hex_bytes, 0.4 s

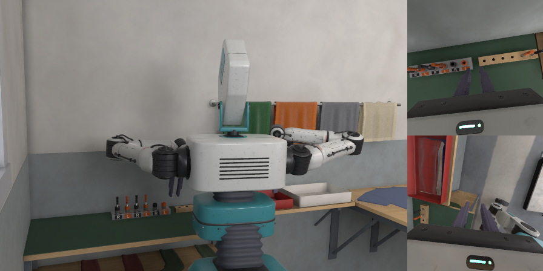R 314 438 1632, -1 99 14, 42 13 -90, 34. L -129 503 1744, -13 93 35, 93 0 36, 25. Base. Camera 609, 0 13 99, 100 -2 0

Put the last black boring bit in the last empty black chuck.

800800800800800800BC0802B6C807800800800CD4800800800
